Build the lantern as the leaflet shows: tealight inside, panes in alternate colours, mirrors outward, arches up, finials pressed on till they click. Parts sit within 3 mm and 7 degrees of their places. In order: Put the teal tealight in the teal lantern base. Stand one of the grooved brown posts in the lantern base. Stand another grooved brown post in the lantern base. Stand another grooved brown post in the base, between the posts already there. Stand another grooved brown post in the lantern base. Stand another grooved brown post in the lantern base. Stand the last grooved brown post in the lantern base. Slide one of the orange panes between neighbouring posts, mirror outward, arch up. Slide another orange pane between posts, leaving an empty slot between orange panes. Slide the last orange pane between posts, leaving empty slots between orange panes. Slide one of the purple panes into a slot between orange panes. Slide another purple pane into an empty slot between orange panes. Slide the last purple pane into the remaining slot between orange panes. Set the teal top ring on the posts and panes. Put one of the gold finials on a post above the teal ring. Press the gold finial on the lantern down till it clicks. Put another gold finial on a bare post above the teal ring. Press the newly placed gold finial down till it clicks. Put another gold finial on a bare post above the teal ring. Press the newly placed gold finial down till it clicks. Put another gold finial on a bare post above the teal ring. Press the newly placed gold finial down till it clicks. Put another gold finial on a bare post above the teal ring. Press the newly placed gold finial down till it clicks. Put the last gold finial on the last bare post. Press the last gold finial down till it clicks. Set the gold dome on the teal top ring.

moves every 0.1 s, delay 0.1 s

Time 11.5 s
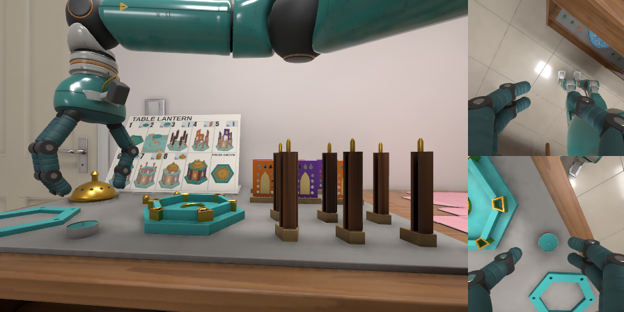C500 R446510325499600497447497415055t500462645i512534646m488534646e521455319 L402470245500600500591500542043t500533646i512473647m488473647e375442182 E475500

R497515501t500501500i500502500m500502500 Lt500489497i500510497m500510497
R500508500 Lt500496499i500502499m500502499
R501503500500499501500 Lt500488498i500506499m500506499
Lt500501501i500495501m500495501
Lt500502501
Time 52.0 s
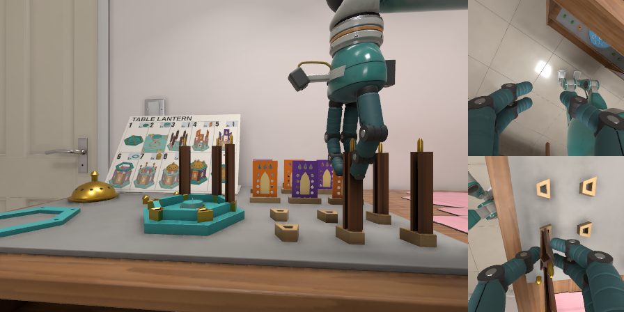C500 R539502317501600505510495599007t500487646i512512647m488511648e611448300 L402470245500600500591500542035t500527645i512475646m488475646e375442182 E475500

Rt500499500i500495500m500499499
Rt500510496i500494497m500491496
Rt500522490i500487494m500483493
Rt500530482i500481489m500476488
Ri500480489
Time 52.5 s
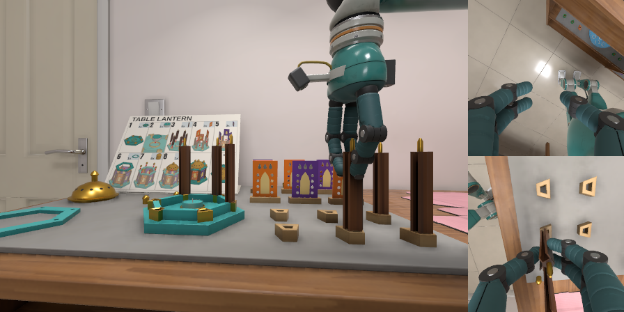C500 R539502317501600505510495599003t500489645i512509646m488509647e611448300 L402470245500600500591500542035t500527645i512475646m488475646e375442182 E475500

R500496500t500527484i500479489
R500488500m500476488
R498481500500502500500
R494477501499508500500e493492504
R489480502499516501500
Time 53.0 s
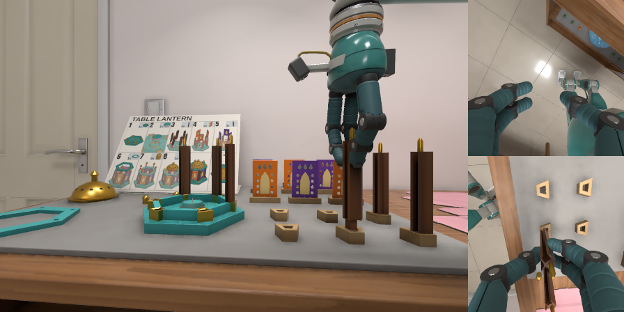C500 R539496318501600505513495599002t500490645i512509646m488509647e610446301 L402470245500600500591500542035t500527645i512475646m488475646e375442182 E475500

R483487503500525502500
R480495504500531502500
R479498504499533502500
R479499504499533502500
R479499504500533501500
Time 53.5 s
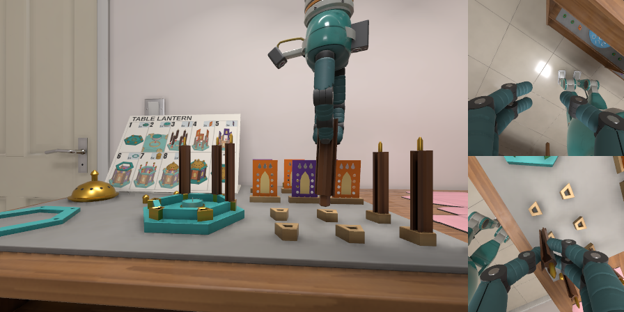C500 R529490319500600503561498580002t500490645i512509646m488509647e600444308 L402470245500600500591500542035t500527645i512475646m488475646e375442182 E475500

R479499504500533501500
R479498504500533502500e482493509
R479498504499533502500e482493508
R478498504499533502500e481494508
R479499504499532501500e481495508
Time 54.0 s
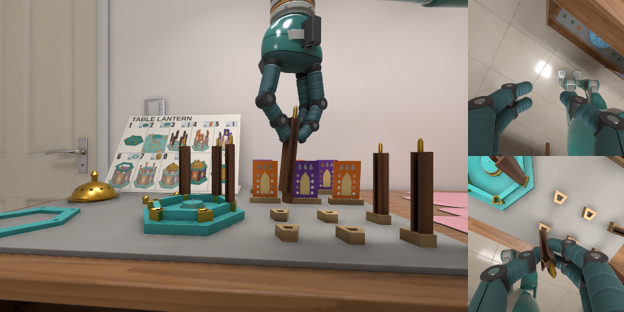C500 R517490322500600501596500529002t500490645i512509646m488509647e590441314 L402470245500600500591500542035t500527645i512475646m488475646e375442182 E475500

R479498504500533501500e481494507
R479499504500533501500e481494506
R479499504499533501500e481496506
R478498504499533501500e480495505
R479498504499533501500e482495504
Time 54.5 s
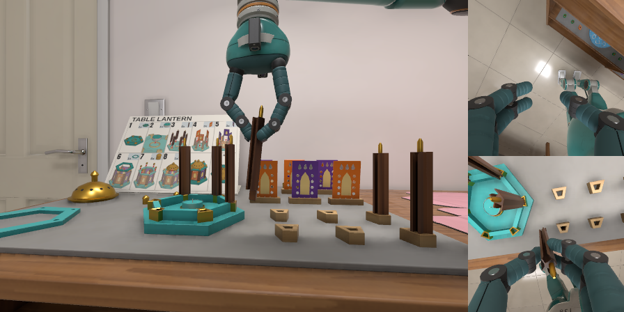C500 R506489324499600500595501467002t500490645i512509646m488509647e579438317 L402470245500600500591500542035t500527645i512475646m488475646e375442182 E475500

R479499504499533501500e481494503
R478499504499533501500
R479499504499533501500
R479498504499533501500
R479498504499532500500
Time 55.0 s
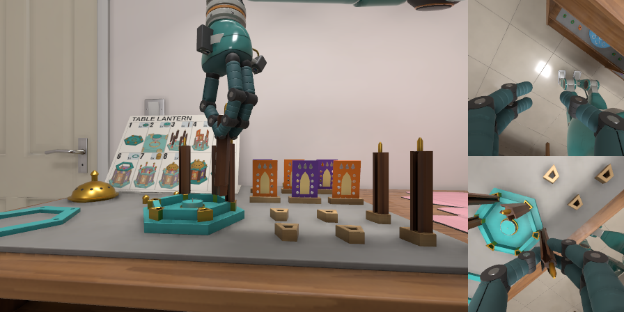C500 R494488326498600499557501418002t500490645i512509646m488509647e568435319 L402470245500600500591500542035t500527645i512475646m488475646e375442182 E475500

R479498504498533500500
R479499504498533500500e479493499
R479499504499532500500e481493498
R479498504499533500500e479494498
R479499504498533500500e480494497
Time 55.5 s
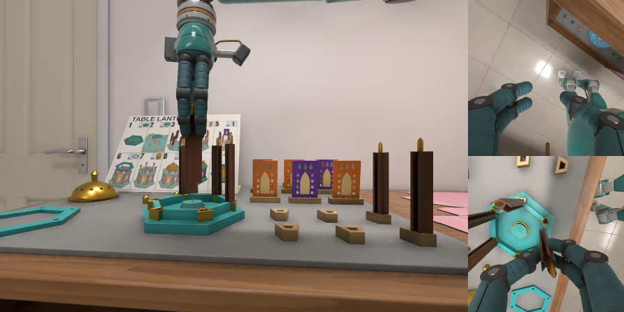C500 R482487328497600498498498400002t500490645i512509646m488509647e556432318 L402470245500600500591500542035t500527645i512475646m488475646e375442182 E475500

R479499504498532500500
R480499504499531500500
R483503503499527500500
R489510502499517500500
R495513501500509500500
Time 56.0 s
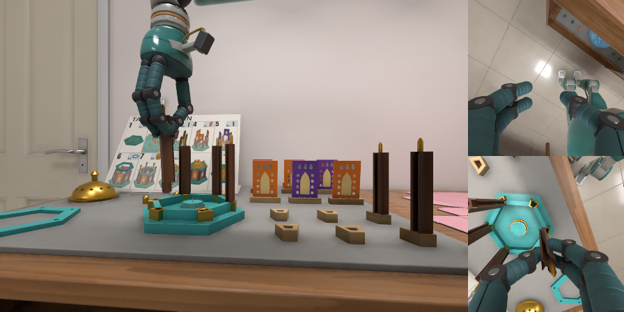C500 R472488330496600497446495416001t500490644i512509646m488509647e546431317 L402470245500600500591500542035t500527645i512475646m488475646e375442182 E475500

R499510500500503500500
R500504500
hold
R500500500
hold
hold
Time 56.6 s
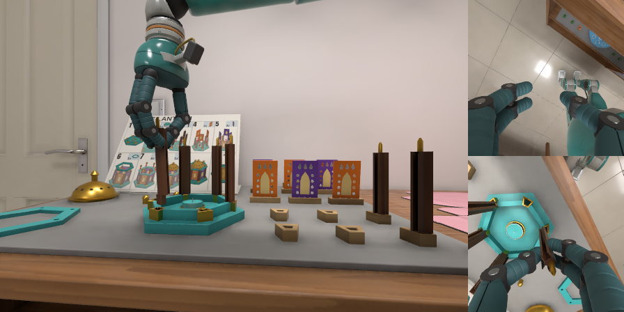C500 R471491331496600497442495419001t500490644i512509646m488509647e546432318 L402470245500600500591500542035t500527645i512475646m488475646e375442182 E475500

R500500500499500501500
R500502500498500502500
R500503501498500503500
R500504500498499503500
R500505500
R500505500t500525485i500478488m500476487
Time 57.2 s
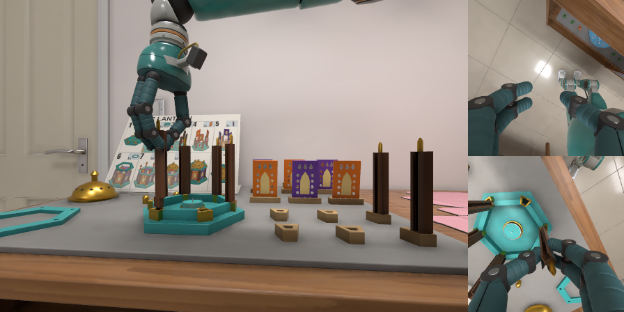C500 R471493331492599494443490419001t500490644i512509646m488509647e548434319 L402470245500600500591500542035t500527645i512475646m488475646e375442182 E475500

R500504500
R500504500
R500505500
R500505500
R500505500
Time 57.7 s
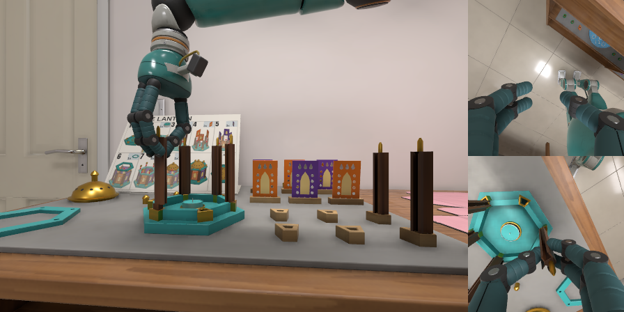C500 R471495331492599493443490419001t500490644i512509646m488509647e548435319 L402470245500600500591500542035t500527645i512475646m488475646e375442182 E475500

R500505500
R501504500
hold
hold
Rt500522488i500481490m500479489
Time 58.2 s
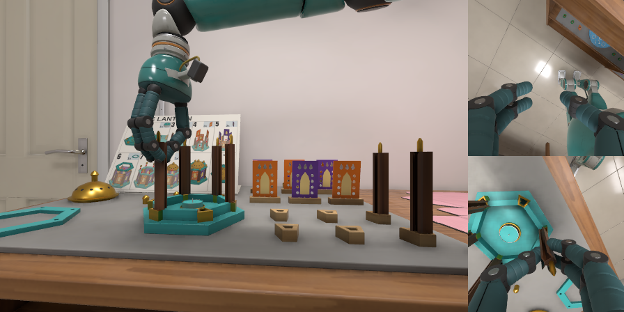C500 R471497331492599494443490419003t500489645i512510646m488510647e548435320 L402470245500600500591500542035t500527645i512475646m488475646e375442182 E475500

Rt500509496i500492496m500491496
Rt500499500i500501500m500501500
Rt500498500i500502500m500502500
Rt500497500i500503500m500503500
Rt500497500i500503500m500503500
Rt500489500i500511500m500512499
Rt500487500i500512500m500513499
Rt500491500m500510499
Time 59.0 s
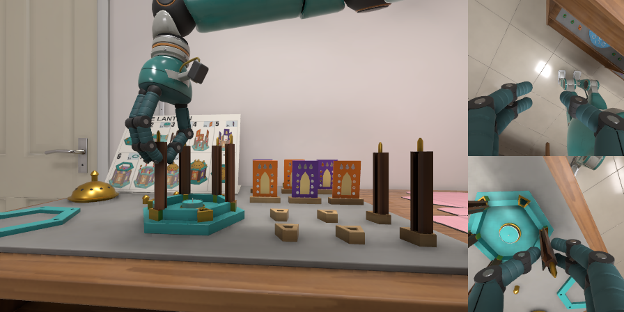C500 R471497331492599493443490419023t500479645i512519646m488519647e548435320 L402470245500600500591500542035t500527645i512475646m488475646e375442182 E475500

Ri500505500
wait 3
R500499500
R500498500
R500491500
R500482500
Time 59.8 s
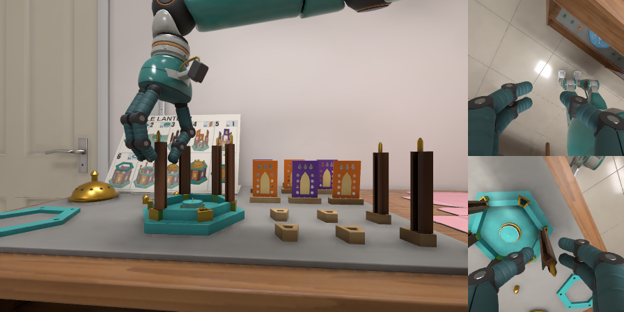C500 R471496331492599493443490419032t500475645i512524646m488524646e548435319 L402470245500600500591500542035t500527645i512475646m488475646e375442182 E475500

R501469500500498500500
R505458500501495500500
R514465501502485500500
R523481502503473501500
R529494502503467501500
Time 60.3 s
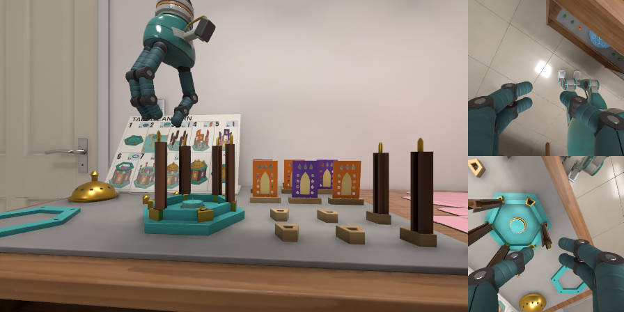C500 R475480331493600494457492410032t500475645i512524646m488524646e553430317 L402470245500600500591500542035t500527645i512475646m488475646e375442182 E475500

R530500502503466501500e527503501
R529502502503467500500
R529501502503467500500
R529501502503466500500
R529501502503467500500
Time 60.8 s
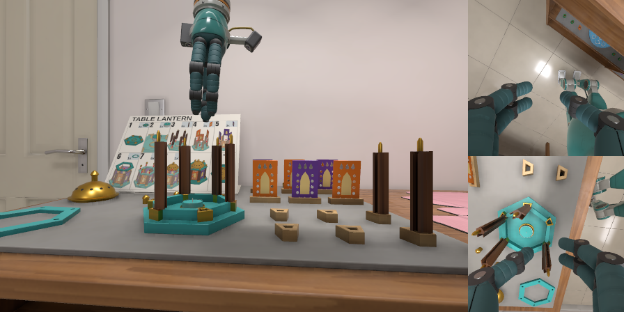C500 R492479332494600496520497402032t500475645i512524646m488524646e568433318 L402470245500600500591500542035t500527645i512475646m488475646e375442182 E475500

R529501502503467500500
R529502502503466500500
R529502502502466499500e526505494
R529501502502467499500
R529501501502467500500
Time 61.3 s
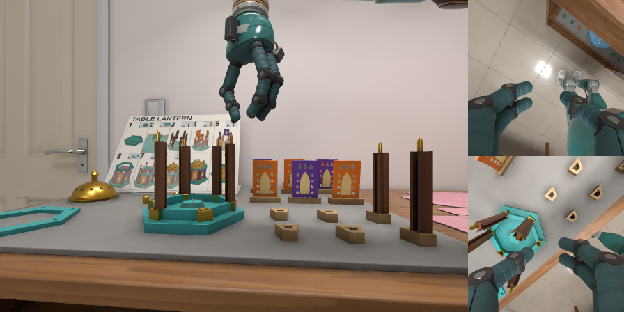C500 R508480333496600498575502433032t500475645i512524646m488524646e582437315 L402470245500600500591500542035t500527645i512475646m488475646e375442182 E475500

R529502502502466499500
R529501502502466499500
R529501502502466499500
R529501502502467499500
R529501502502466499500e523504487
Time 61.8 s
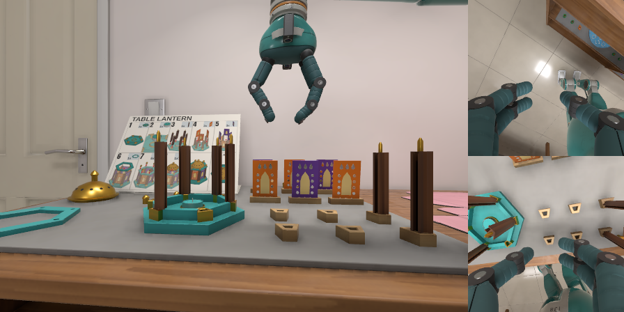C500 R524481334497600500600503491032t500475645i512524646m488524646e595442311 L402470245500600500591500542035t500527645i512475646m488475646e375442182 E475500

R529501502502466499500
R529501501502466498500
R530502502501466498500
R529502502501466498500
R529501502501466498500
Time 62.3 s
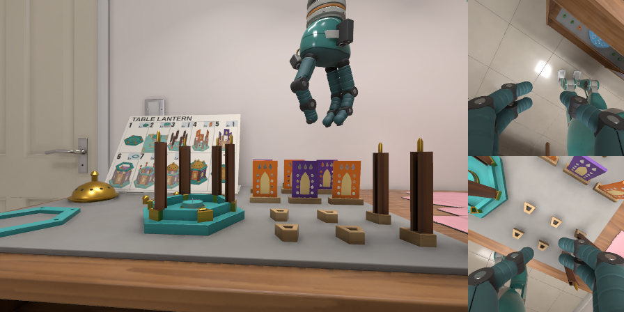C500 R540482335498600502585500553032t500475645i512524646m488524646e607445303 L402470245500600500591500542035t500527645i512475646m488475646e375442182 E475500

R529501502501466498500
R529501502501466498500
R529502502501466498500
R528503501501468497500
R527504501501469497500
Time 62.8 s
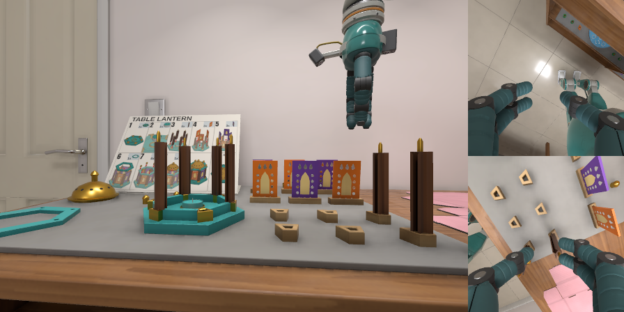C500 R556483336500600504537497593032t500475645i512524646m488524646e616447294 L402470245500600500591500542035t500527645i512475646m488475646e375442182 E475500

R519510501501478498500
R508517501500490499500
R502515501500497500500
R500506500500499500500
hold
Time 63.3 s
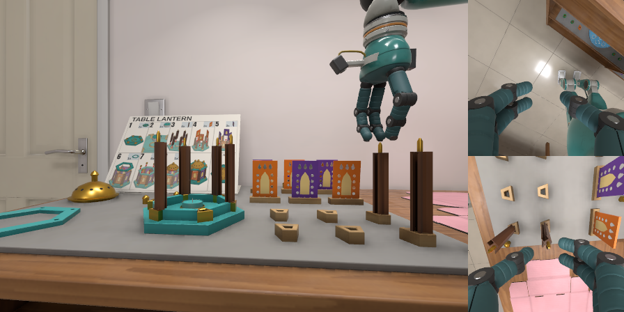C500 R563489337501600505510495599032t500475645i512524646m488524646e619448290 L402470245500600500591500542035t500527645i512475646m488475646e375442182 E475500

hold
R500506501t500501500i500498500m500498500
R500514501t500504500i500496500m500496500
R500520501i500496500
R500523500t500501500i500499500m500499500
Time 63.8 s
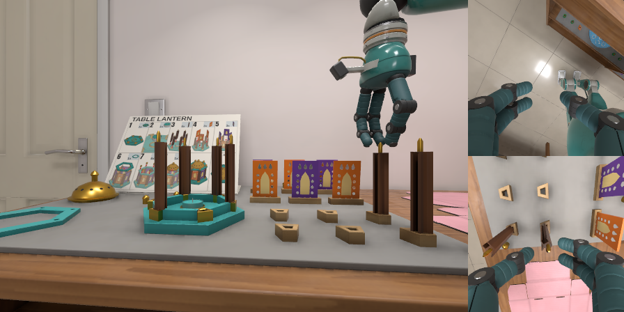C500 R562493337501600504510495599027t500477645i512522646m488522646e620449289 L402470245500600500591500542035t500527645i512475646m488475646e375442182 E475500

R500521500t500506499i500495499m500495499
R500517500t500501500i500498500m500498500
R500509500t500506499i500495499m500495499
Rt500499501i500500501m500500501
hold
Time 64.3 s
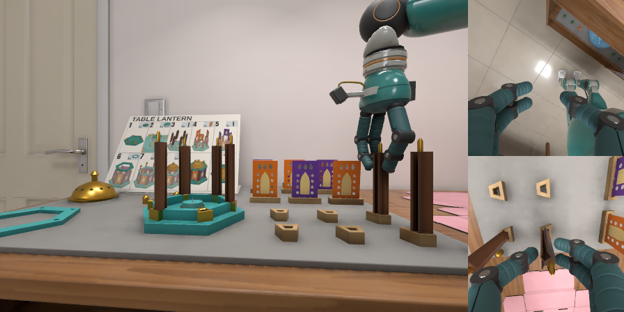C500 R562501337501600504510496599018t500482644i512517646m488518646e620449289 L402470245500600500591500542035t500527645i512475646m488475646e375442182 E475500

Rt500497501i500502501
Rt500503500i500496500m500496500
Rt500504500i500495500m500495500
Ri500495500m500495500
Rt500504500i500495500m500495500
Rt500504500i500495500m500495500
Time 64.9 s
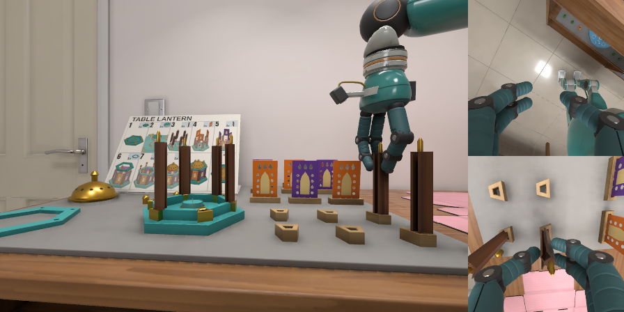C500 R562501337501600504510495599012t500485645i512513647m488514647e620449289 L402470245500600500591500542035t500527645i512475646m488475646e375442182 E475500

Rt500504500i500494500m500495500
Rt500504501i500494500m500495500
Rt500500501i500499500m500499500
Rt500510495i500492496m500492496
Rt500521488i500484491m500484492
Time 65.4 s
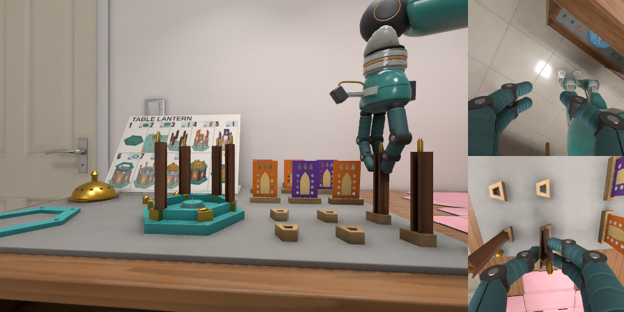C500 R562501337501600505510495599005t500487646i512510647m488510647e620449289 L402470245500600500591500542035t500527645i512475646m488475646e375442182 E475500

R500499500t500528482i500478488m500478488
R500491500
R498482500500501500500t500526484
R493478499500506500500i500478489
R487478498500512501500t500525485
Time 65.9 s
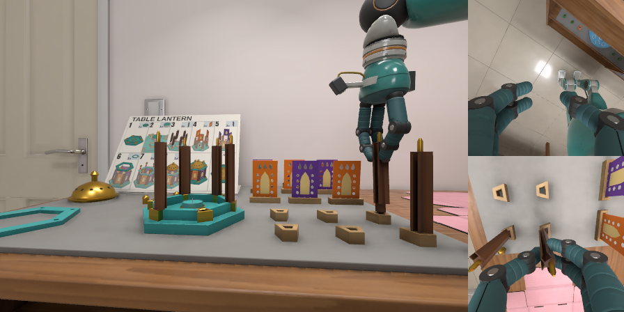C500 R561495337501600505514495599002t500490644i512509646m488509646e619449290 L402470245500600500591500542035t500527645i512475646m488475646e375442182 E475500

R478485498500521501500
R471494498499529501500e483495520
R468498497499532501500
R468497497499533501500
R468499496499533501500
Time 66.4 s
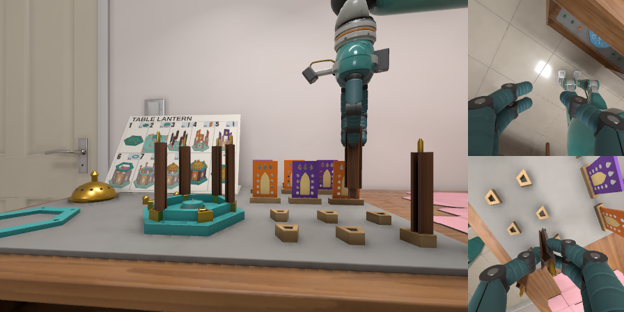C500 R546490335502600503561497579002t500490644i512509646m488509646e610447300 L402471245500600500591500542035t500527645i512475646m488475646e375442182 E475500

R467498497499533501500
R468498497499532501500
R468498497500533501500e477492515
R468498496500533501500
R468497496499533501500
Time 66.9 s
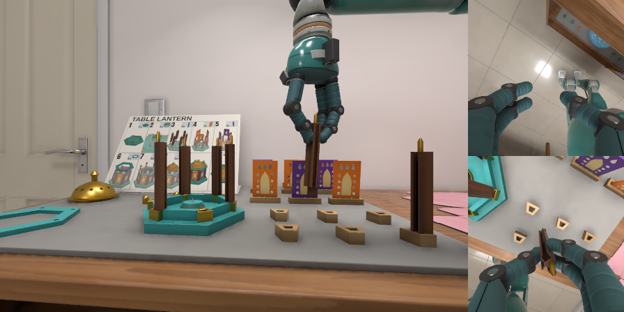C500 R529489333502600501596498528002t500490644i512509646m488509646e597443310 L402470245500600500591500542035t500527645i512475646m488475646e375442182 E475500

R468498497499532501500
R468498497499533500500
R468498497500533500500
R468498497500533500500
R468499496499532500500e471490507
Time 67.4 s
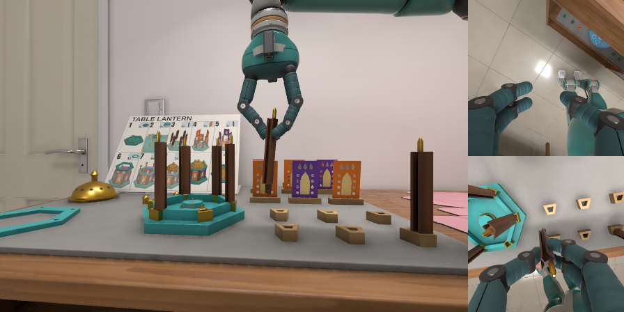C500 R511488331501600499594498467002t500490644i512509646m488509646e582441317 L402470245500600500591500542035t500527645i512475646m488475646e375442182 E475500

R468498496499533499500
R468497497499533499500
R468499497500533500500
R469499497500532500500
R472500497499529499500
